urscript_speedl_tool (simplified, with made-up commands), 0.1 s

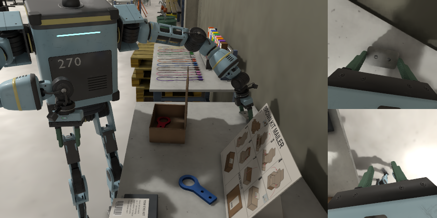R -342 567 802, 1 98 -18, -100 0 -8, 50. L 449 688 1253, 31 95 7, 24 -1 -97, 86. Base. Camera 725, 0 47 88, 100 -1 0

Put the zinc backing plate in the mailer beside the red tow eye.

right: speedl(in_tool([0.000, 0.000, 0.000, 0.00, 0.00, 0.00]), a=5)
right: rq_move(139)
left: speedl(in_tool([-0.070, -0.138, -0.158, -0.09, -0.01, 0.31]), a=5)
left: rq_move(79)
set_base([0.000, 0.000, 0.00])
